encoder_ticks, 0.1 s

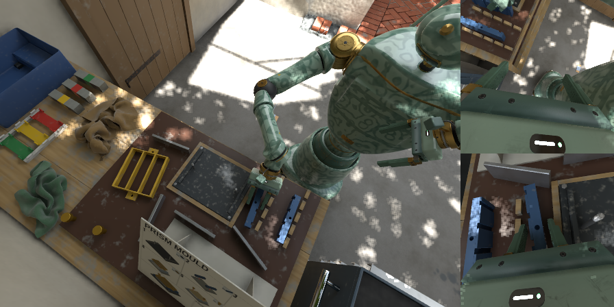R joints 76 28 -67 88 -157 71 16, 686 -93 45, 65 28 -71, 39 -92 0, 42. L joints 113 45 -58 141 133 -96 -112, 337 70 265, 26 -51 -82, -90 -44 -1, 110. Torso joints 240. Base. Camera 880 -59 815, -31 -28 -91, -72 70 3
2915,2370,1284,3054,258,2850,2232,42,3330,2555,1386,3657,3563,954,779,110,240,0,0,2048

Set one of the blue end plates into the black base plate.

2916,2372,1284,3058,259,2853,2232,42,3330,2555,1386,3657,3563,954,779,110,240,0,0,2048
